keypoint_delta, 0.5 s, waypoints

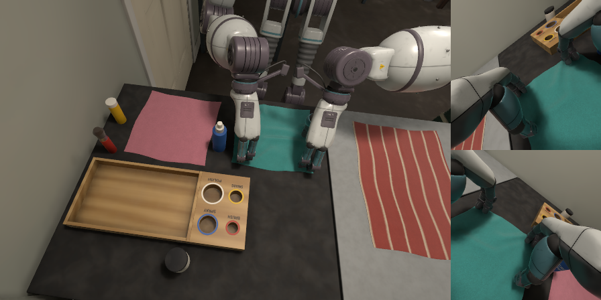R 85 601 371, 1 100 9, -5 9 -99, 83, tips 21 6 153, 30 109 155, 6 108 154. L 264 600 349, 2 100 9, 15 -9 98, 83, tips 21 -6 153, 30 -111 155, 6 -109 154. Base. Camera 625, 3 87 49, 100 -4 0

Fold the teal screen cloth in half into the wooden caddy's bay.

R501486524501503498500499488t500500500i500500500m500505500 L501485524501505497498498488t500500500i500501500m500497500 B500500500
